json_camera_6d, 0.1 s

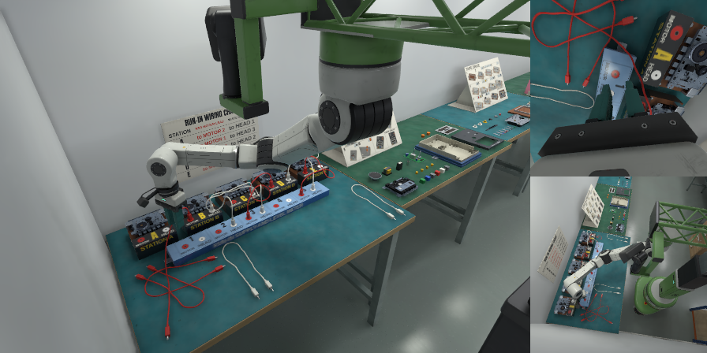R -299 154 1043, 4 86 51, -85 -24 47, 26. Base. Camera 812, -5 -84 -53
{"arm": {"position": [-0.299, 0.154, 1.043], "rotation": [-0.525, 0.453, -0.721, -0.850, -0.242, 0.468], "gripper": 0.026}, "base": [0.000, 0.000, 0.000]}

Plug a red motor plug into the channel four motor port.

{"arm": {"position": [-0.307, 0.161, 1.037], "rotation": [-0.697, 0.302, -0.650, -0.716, -0.337, 0.611], "gripper": 0.026}, "base": [0.000, 0.000, 0.000]}
